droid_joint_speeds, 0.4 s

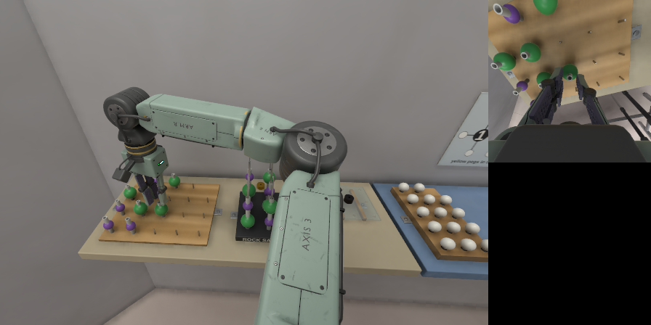R joints 18 108 -83 97 -71 94 -84, 652 277 83, 0 0 -100, -26 -97 0, 24. Torso joints 606. Camera 243 8 502, 81 8 -58, 9 -100 0

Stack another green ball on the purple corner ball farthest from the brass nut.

[0.00, -0.02, -0.03, 0.02, -0.03, -0.03, 0.01, 0.80, 0.000]
